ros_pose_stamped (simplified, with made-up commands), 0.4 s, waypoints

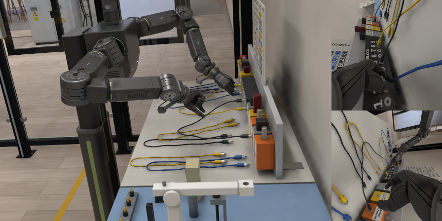R 418 -330 172, 65 2 -76, 0 100 3, 20, tips 13 17 105, 13 62 106, 5 37 62, -8 34 55, -18 32 50. L 545 144 65, 60 22 -77, -38 92 -3, 0, tips 14 -32 106, 18 -46 106, 6 -38 53, -9 -36 47, -19 -35 43. Base. Camera 476 -1630 721, -13 92 -38, 99 10 -10
right_pose: {position: {x: 0.4180, y: -0.3297, z: 0.1717}, orientation: {x: 0.007, y: 0.939, z: 0.015, w: 0.343}}
right_gripper: {position: 0.0197}
right_thumb: {thumb_x: 0.0127, thumb_y: 0.0169, thumb_z: 0.1046}
right_index: {index_x: 0.0129, index_y: 0.0616, index_z: 0.1055}
right_middle: {middle_x: 0.0055, middle_y: 0.0368, middle_z: 0.0622}
right_ring: {ring_x: -0.0081, ring_y: 0.0339, ring_z: 0.0554}
right_little: {little_x: -0.0183, little_y: 0.0325, little_z: 0.0503}
left_pose: {position: {x: 0.5451, y: 0.1437, z: 0.0647}, orientation: {x: -0.190, y: 0.921, z: 0.052, w: 0.335}}
left_gripper: {position: 0.0000}
left_thumb: {thumb_x: 0.0139, thumb_y: -0.0323, thumb_z: 0.1058}
left_index: {index_x: 0.0176, index_y: -0.0457, index_z: 0.1060}
left_middle: {middle_x: 0.0056, middle_y: -0.0380, middle_z: 0.0532}
left_ring: {ring_x: -0.0089, ring_y: -0.0361, ring_z: 0.0473}
left_little: {little_x: -0.0186, little_y: -0.0348, little_z: 0.0431}
base: {forward: 0.0000, left: 0.0000, turn_left: 0.000}

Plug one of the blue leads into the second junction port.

right_pose: {position: {x: 0.4183, y: -0.3296, z: 0.1716}, orientation: {x: 0.007, y: 0.939, z: 0.015, w: 0.343}}
right_gripper: {position: 0.0196}
right_thumb: {thumb_x: 0.0124, thumb_y: 0.0163, thumb_z: 0.1042}
right_index: {index_x: 0.0129, index_y: 0.0619, index_z: 0.1057}
right_middle: {middle_x: 0.0055, middle_y: 0.0369, middle_z: 0.0624}
right_little: {little_x: -0.0182, little_y: 0.0324, little_z: 0.0503}
left_pose: {position: {x: 0.5550, y: 0.1463, z: 0.0651}, orientation: {x: -0.143, y: 0.929, z: 0.035, w: 0.341}}
left_thumb: {thumb_x: 0.0142, thumb_y: -0.0512, thumb_z: 0.0991}
left_index: {index_x: 0.0161, index_y: -0.0302, index_z: 0.0993}
left_middle: {middle_x: 0.0056, middle_y: -0.0375, middle_z: 0.0536}
left_ring: {ring_x: -0.0090, ring_y: -0.0358, ring_z: 0.0476}
left_little: {little_x: -0.0183, little_y: -0.0348, little_z: 0.0430}
base: {forward: 0.0001, left: 0.0000, turn_left: 0.000}
